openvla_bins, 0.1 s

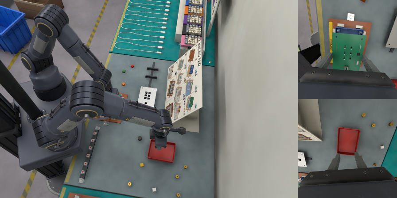R 46 199 1039, -2 53 85, 2 85 -53, 46. L -213 22 1212, -2 53 85, 99 15 -7, 95. Base. Camera 1912, 2 -53 -85

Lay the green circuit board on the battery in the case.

128 128 128 128 128 128 107 128 127 131 128 128 128 196 128 128 128
